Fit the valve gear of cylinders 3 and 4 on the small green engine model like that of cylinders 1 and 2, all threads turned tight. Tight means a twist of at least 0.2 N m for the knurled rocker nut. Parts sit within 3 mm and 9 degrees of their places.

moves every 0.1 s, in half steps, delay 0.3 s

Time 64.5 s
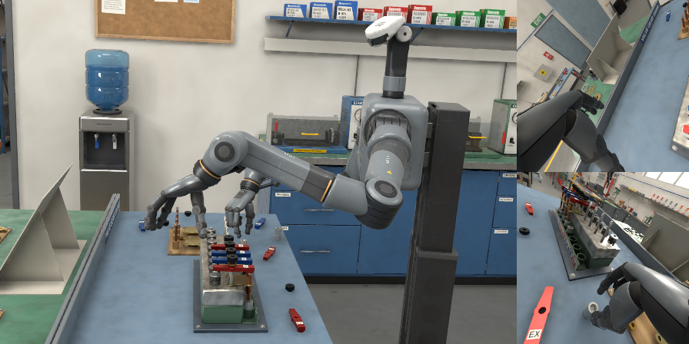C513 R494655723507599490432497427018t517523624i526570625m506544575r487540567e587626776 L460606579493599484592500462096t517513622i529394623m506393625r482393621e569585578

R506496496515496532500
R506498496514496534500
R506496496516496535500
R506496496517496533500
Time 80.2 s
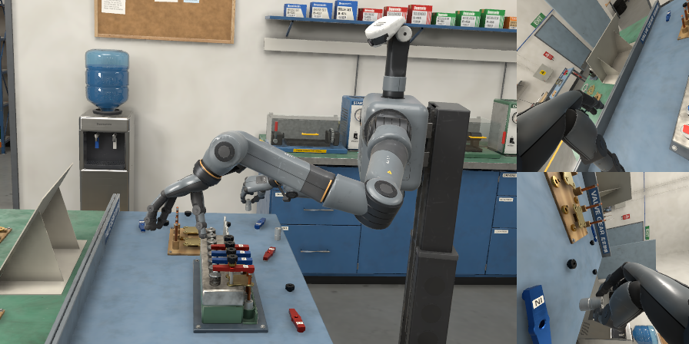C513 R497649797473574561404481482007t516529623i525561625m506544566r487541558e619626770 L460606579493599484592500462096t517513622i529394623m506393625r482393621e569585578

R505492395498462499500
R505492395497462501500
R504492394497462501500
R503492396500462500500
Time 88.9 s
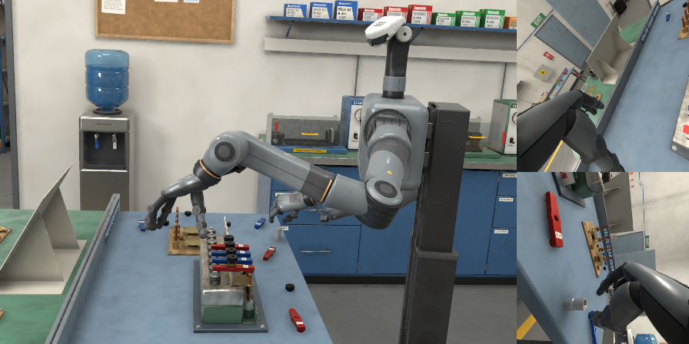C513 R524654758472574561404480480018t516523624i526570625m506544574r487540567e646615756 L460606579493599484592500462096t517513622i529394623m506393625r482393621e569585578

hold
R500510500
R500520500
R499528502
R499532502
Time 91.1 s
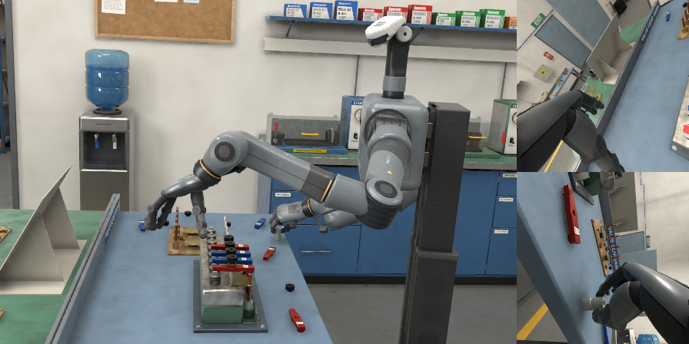C513 R524663758472574561404480480008t516528623i525560625m506544573r487540565e645616757 L460606579493599484592500462096t517513622i529394623m506393625r482393621e569585578

R496450487500494500500m500500497r500500497
R489460468500480500500
R484474452500470500500m500500497r500500497
R481484444500466500500
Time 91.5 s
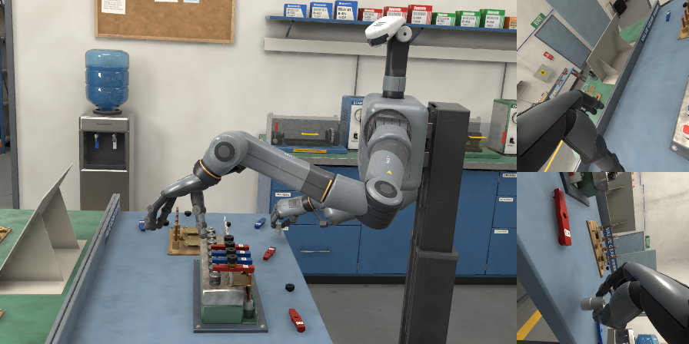C513 R524656758472574560404480480007t516528624i525561625m506544569r487540562e646616756 L460606579493599484592500462096t517513622i529394623m506393625r482393621e569585578

R480488441500464500500
R479488438500462500500m500501498r500501499
R479488438500462500500
R479488438500462500500
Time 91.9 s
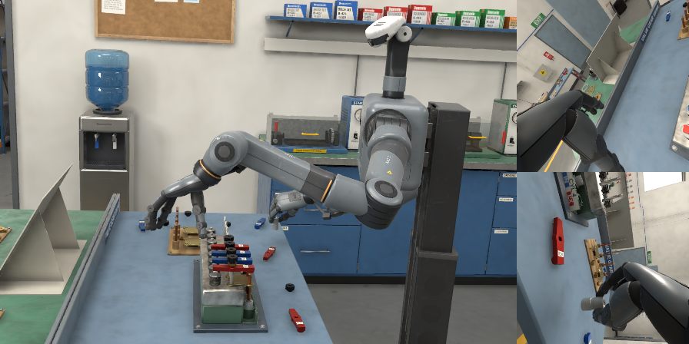C513 R520650748461574554410480461007t516528624i525561625m506544566r487540558e644616761 L460606579493599484592500462096t517513622i529394623m506393625r482393621e569585578

R479488440500462500500m500500499r500501499
R479490440498462499500
R477490439498462499500
R477488439500462500500
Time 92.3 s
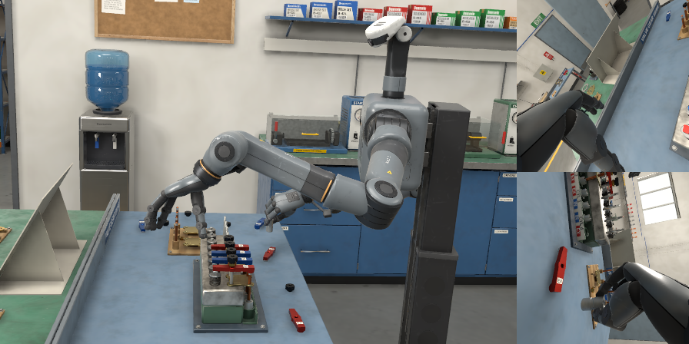C513 R515648734447574541424480438008t516528624i525561625m506545564r487541558e636619771 L460606579493599484592500462096t517513622i529394623m506393625r482393621e569585578

R478488442500462500500
R478488442498462499500
R476488441498462499500
R476488441498462499500
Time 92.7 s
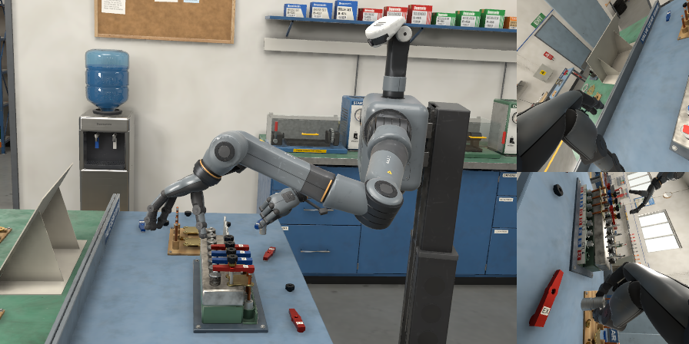C513 R510645720437574524445481418008t516528623i525561625m506545564r487542557e622622782 L460606579493599484592500462096t517513622i529394623m506393625r482393621e569585578

R476488441498462499500
R474488440498462499500
R474488440498462499500
R474488440498462499500
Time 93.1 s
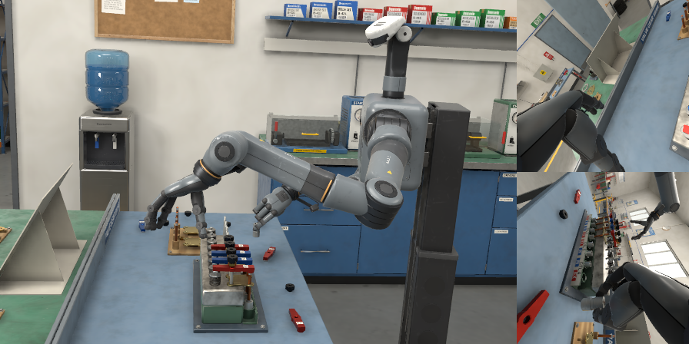C513 R504643706433574505471481406008t516528623i525561625m506545564r487542557e602620791 L460606579493599484592500462096t517513622i529394623m506393625r482393621e569585578

R476496445498466499500
R481512457498472499500
R485526472500482500500
R484536487
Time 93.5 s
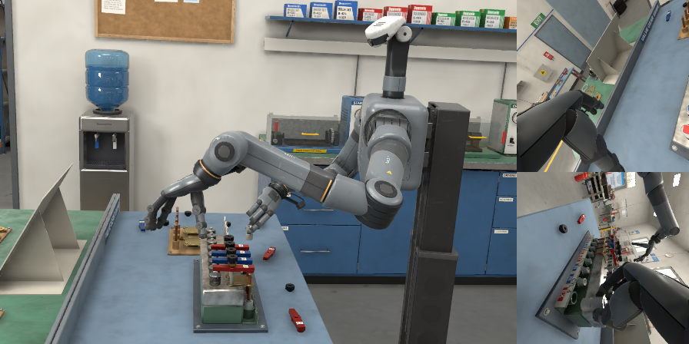C513 R499641692435574486499480402008t516528623i525561625m506545564r487542557e579614796 L460606579493599484592500462096t517513622i529394623m506393625r482393621e569585578

R486534497
R489522499
R494510499
hold
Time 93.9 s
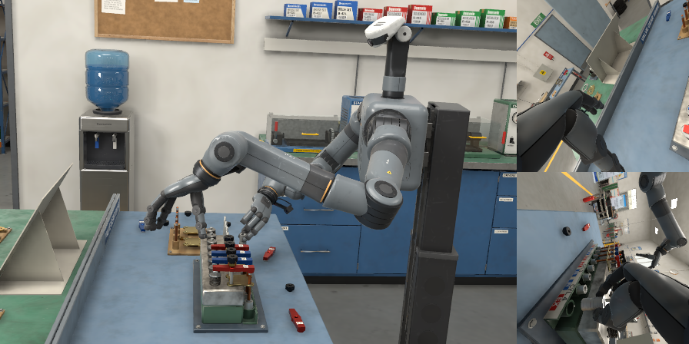C513 R495646685437575477512481403008t516528623i525561625m506545564r487542557e568609795 L460606579493599484592500462096t517513622i529394623m506393625r482393621e569585578

R500500500
R500500500
hold
hold
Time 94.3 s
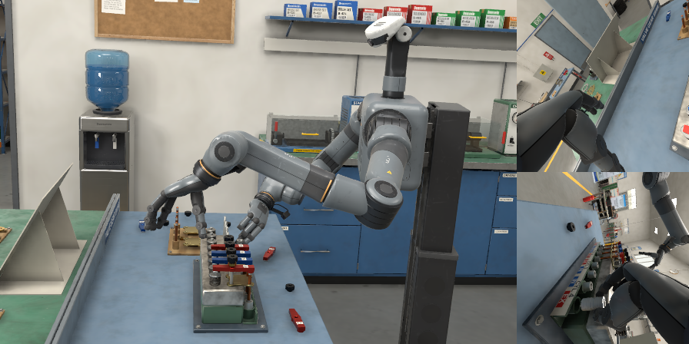C513 R493650685437574477512480403008t516528623i525561625m506545564r487542557e567610794 L460606579493599484592500462096t517513622i529394623m506393625r482393621e569585578

hold
R500504500498500499500
R498510499496500498500
R497514501
R497514501499500497500
R500514500
R500514500
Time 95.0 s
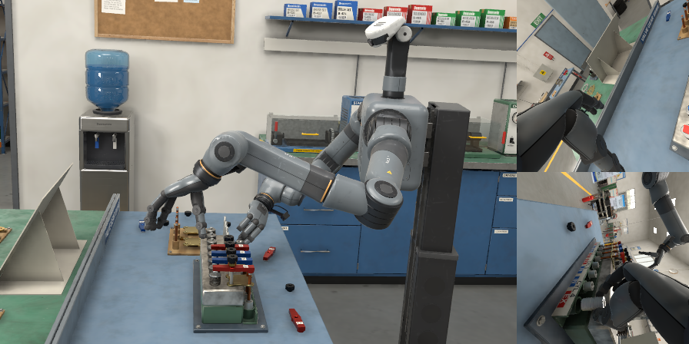C513 R493651685438575476512479403008t516528623i525561625m506545564r487542557e567610793 L460606579493599484592500462096t517513622i529394623m506393625r482393621e569585578

R502522501
R502526501
R500522500
R500514500
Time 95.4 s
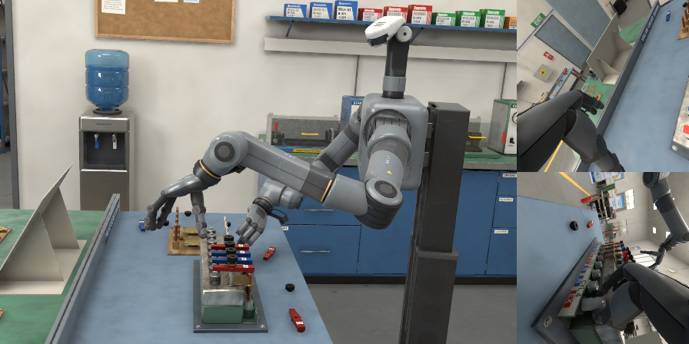C513 R493654685439575476512479403008t516528623i525561625m506545564r487542557e567610793 L460606579493599484592500462096t517513622i529394623m506393625r482393621e569585578

hold
hold
hold
Rt502505499i500495499
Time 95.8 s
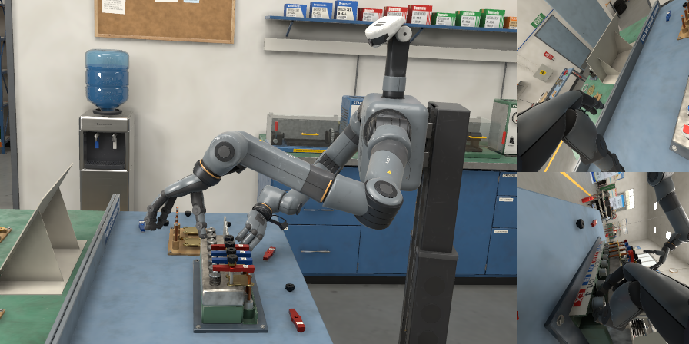C513 R492659685439575476512479403008t516528623i525561625m506545564r487542557e568611792 L460606579493599484592500462096t517513622i529394623m506393625r482393621e569585578

Rt501500500i500499500
Rt500499500i500501500
Rt500498500i500501500
Rt500498500i500502500
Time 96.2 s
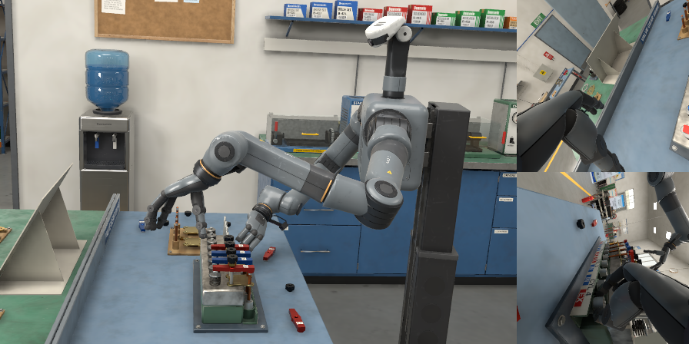C513 R493659685439575476512479403008t516528623i525561625m506545564r487542557e568611792 L460606579493599484592500462096t517513622i529394623m506393625r482393621e569585578

Rt500497500i500503500
Rt501493500i501507499m500499504r500499504
Rm500499507r500499505
Rt501497500m500498507r500499505
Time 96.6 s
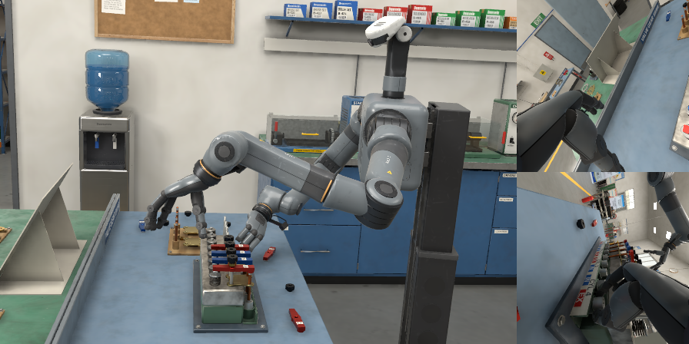C513 R493659685439575476512479403011t515526624i525563626m506545564r487542557e568611792 L460606579493599484592500462096t517513622i529394623m506393625r482393621e569585578

Rt501502500m500500506r500499506
Rm500501505r500499505
hold
hold
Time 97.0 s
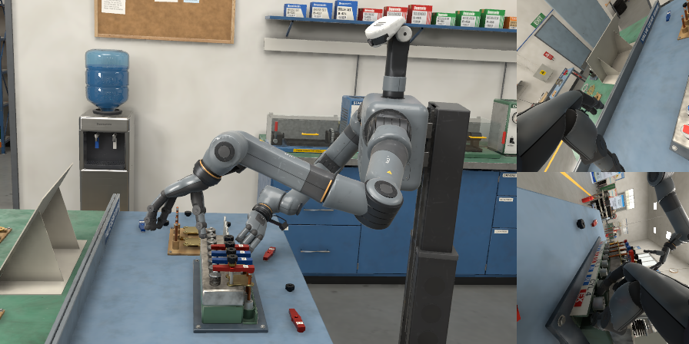C513 R493659685439575476512479403020t516520624i526569625m506543570r487541561e568611792 L460606579493599484592500462096t517513622i529394623m506393625r482393621e569585578

R506494501t500494500i501506500m500500501r500500501
R513484502t500488500i501512500
R523468503t500483500i502516500
R527454504t500486500i501513500
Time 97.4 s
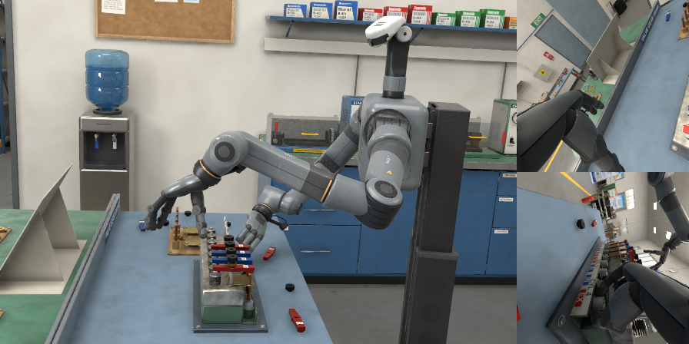C513 R493659685439575476512479403018t517523624i526570625m506544574r487540566e568611792 L460606579493599484592500462096t517513622i529394623m506393625r482393621e569585578

R519436503
R509422500
R502410501
R498400499
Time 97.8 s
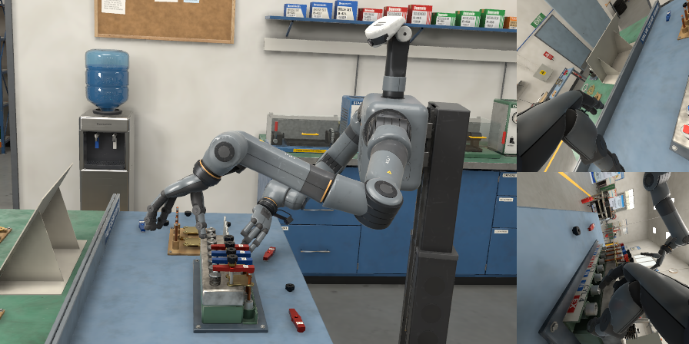C513 R497653686439575476512479403040t517508624i527585625m506544575r487540567e570611794 L460606579493599484592500462096t517513622i529394623m506393625r482393621e569585578

R496398503
R489402508
R472422524502502501500
R453450541504502502500
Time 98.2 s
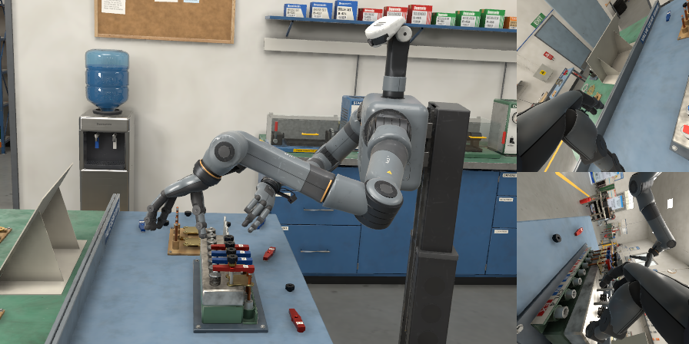C513 R498633686439575476512479403046t517504624i527588625m506544575r487540567e566605798 L460606579493599484592500462096t517513622i529394623m506393625r482393621e569585578

R438494552504504504500
R433532558504506504500
R436552557504506504500
R439560555504506504500
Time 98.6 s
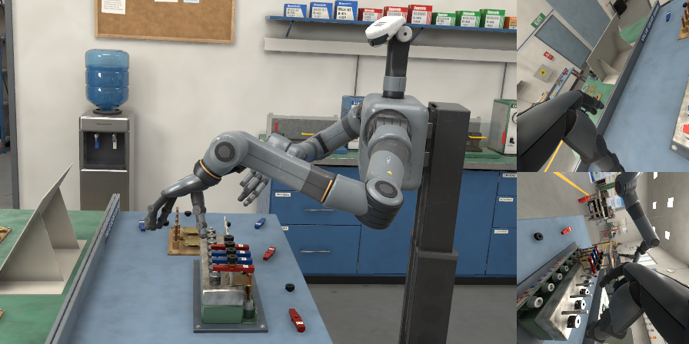C513 R492617691438575478511480403046t517504624i527588625m506544575r487540567e559594803 L460606579493599484592500462096t517513622i529394623m506393625r482393621e569585578

R442562554503504504500
R441562555503504504500
R439562555504506504500
R440562553504506504500
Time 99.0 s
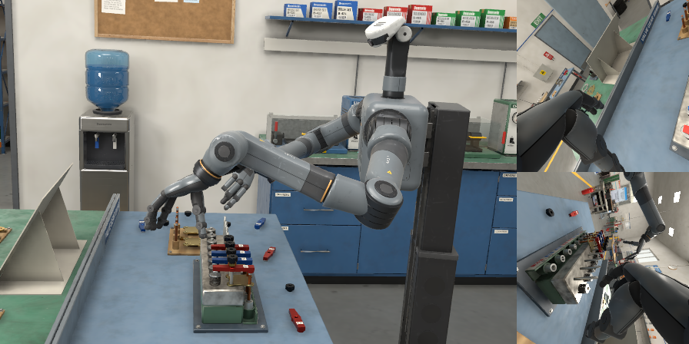C513 R478626703435574483508484402046t517504624i527588625m506544575r487540567e560590806 L460606579493599484592500462096t517513622i529394623m506393625r482393621e569585578

R443560552504504504500
R444556550504504504500
R454552542503504504500
R467550530502504501500
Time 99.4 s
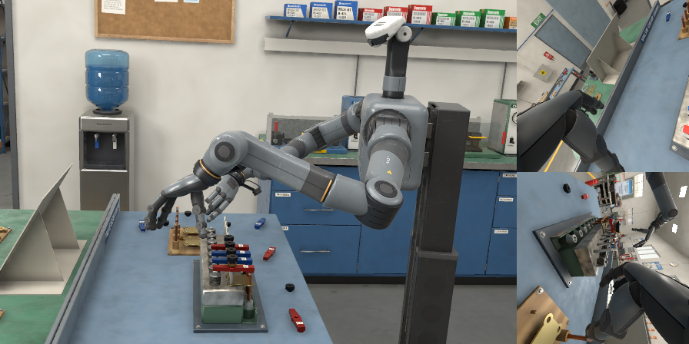C513 R465640715432572487504486401046t517504624i527588625m506544575r487540567e557588806 L460606579493599484592500462096t517513622i529394623m506393625r482393621e569585578

R483546516502502501500
R496540504
R502530501
R500516500
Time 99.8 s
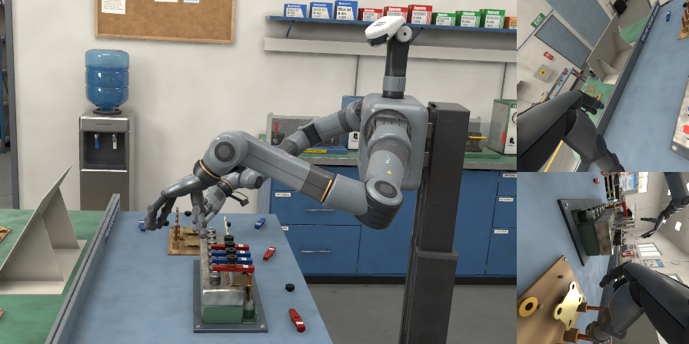C513 R455652724430571490502489401046t517504624i527588625m506544575r487540567e551584803 L460606579493599484592500462096t517513622i529394623m506393625r482393621e569585578

R500508500
hold
hold
hold
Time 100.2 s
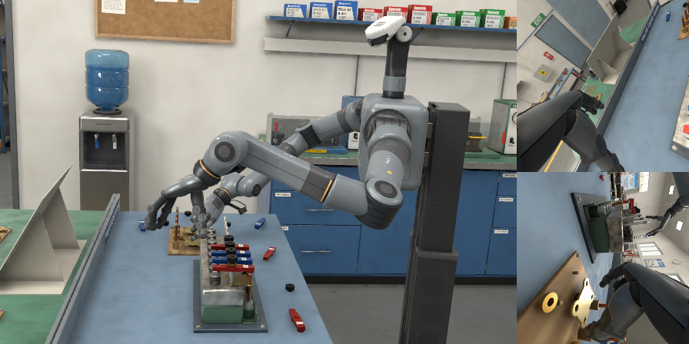C513 R454659725430571491502489401046t517504624i527588625m506544575r487540567e550586801 L460606579493599484592500462096t517513622i529394623m506393625r482393621e569585578

hold
R502508501
R504514502
R504520500
R504524500
R504522502
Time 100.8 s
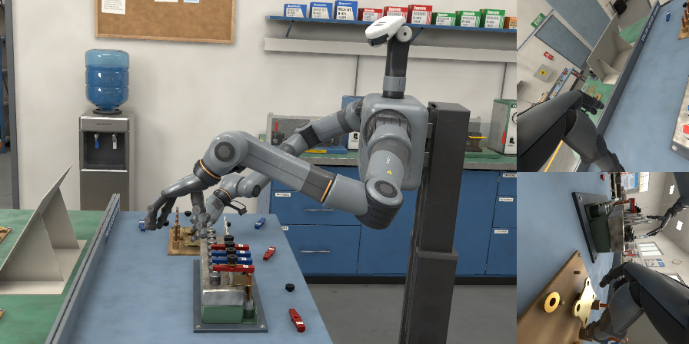C513 R454660725430571491502489401046t517504624i527588625m506544575r487540567e550586801 L460606579493599484592500462096t517513622i529394623m506393625r482393621e569585578

R502514501
hold
R500502500
hold
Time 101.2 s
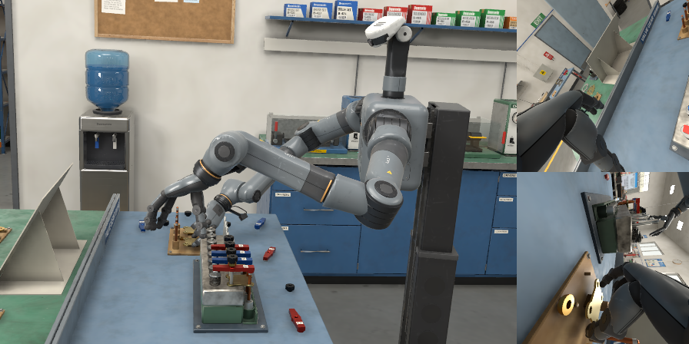C513 R455664725430571491502489401046t517504624i527588625m506544575r487540567e549587800 L460606579493599484592500462096t517513622i529394623m506393625r482393621e569585578

hold
Rt500502500i500496500
Rt500504500i499494500
Rt500504500
Rt500504500i499494500
Ri500499500
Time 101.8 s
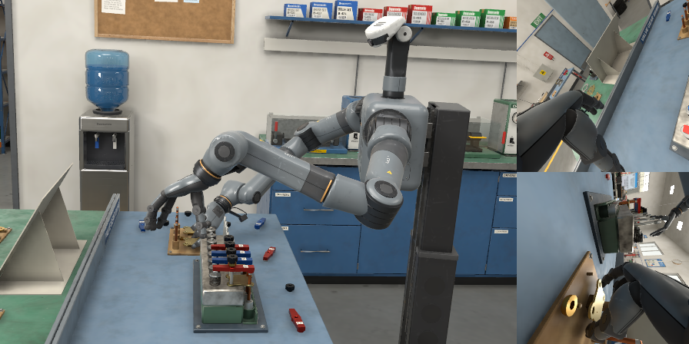C513 R455665725430571491502489401045t517504624i527587625m506544575r487540567e549587799 L460606579493599484592500462096t517513622i529394623m506393625r482393621e569585578

Rt500502500i500497500
Rt500506500i499493500m500500497r500500497
Ri499492500
R500498500t500507500i499491499m500500497r500500497
R500490500t501508500m500500497r500500497
R500480500m500500497r500500497
R500464500m500500497r500500497
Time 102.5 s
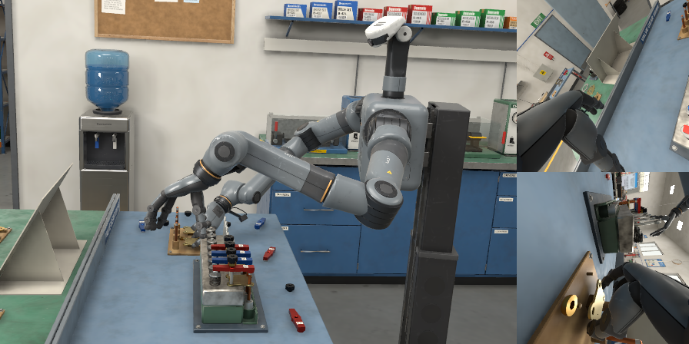C513 R455665725430571491502489401039t516508624i527581625m506544573r487540565e549587799 L460606579493599484592500462096t517513622i529394623m506393625r482393621e569585578

R503448499m500500497r500500497e516498517
R503430499
R500414500m500500497r500501497
R502402496
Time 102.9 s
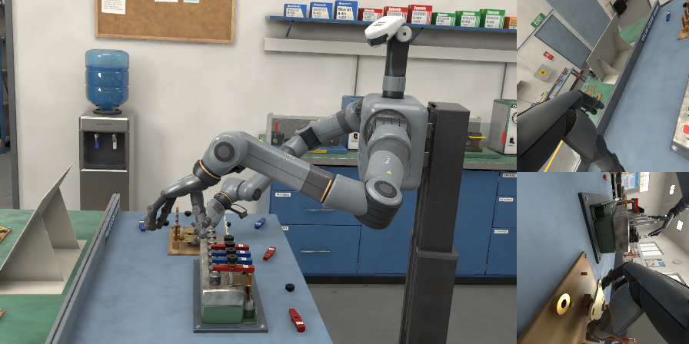C513 R455661725430571491502489401039t517507624i527581625m506544569r487540561e550587801 L460606579493599484592500462096t517513622i529394623m506393625r482393621e569585578

R505400489m500500497
R514408471r500501499
R524418452
R534440432
